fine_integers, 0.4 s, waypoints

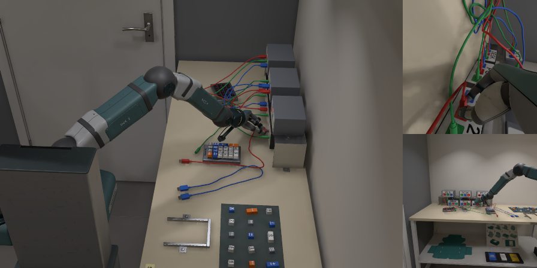R 585 -572 36, 2 -80 -60, 100 1 1, 4, tips 14 33 125, 16 59 126, 7 45 63. Base. Camera -987 -426 1184, 80 5 -60, 6 -100 0
58483,-57177,3612,16520,16634,-8144,388,1374,3282,12467,1557,5875,12630,689,4466,6313,0,0,0

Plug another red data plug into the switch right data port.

58496,-57628,3612,16490,16652,-8100,0,1599,4541,12113,1807,4575,12180,676,4474,6343,3,0,-2
